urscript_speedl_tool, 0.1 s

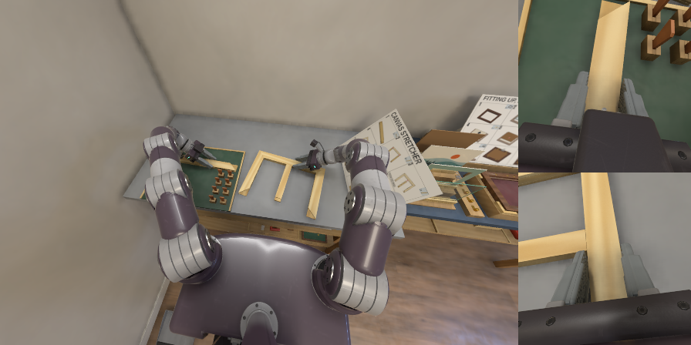R 197 716 540, -72 64 27, 35 0 94, 40. L -245 707 539, 69 70 -16, -21 -1 -98, 40. Base. Camera 740, 0 83 56, 100 0 0

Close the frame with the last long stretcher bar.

speedl(in_tool([0.000, 0.000, 0.000, 0.00, 0.00, 0.00]), a=5) # right
rq_move(175) # right
speedl(in_tool([0.032, 0.003, -0.031, 0.00, 0.00, 0.00]), a=5) # left
rq_move(175) # left
set_base([0.000, 0.000, 0.00])
